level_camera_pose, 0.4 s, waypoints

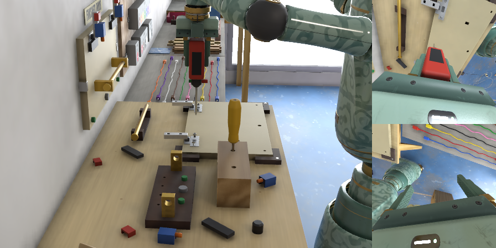R 217 312 1826, 1 100 -1, -44 1 90, 110. L 30 390 1396, -1 100 0, 100 1 -3, 42. Base. Camera 593, 0 38 92, 100 0 0
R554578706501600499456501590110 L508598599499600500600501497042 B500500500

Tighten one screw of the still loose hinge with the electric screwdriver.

L506597578499600500600501495031 B500499500
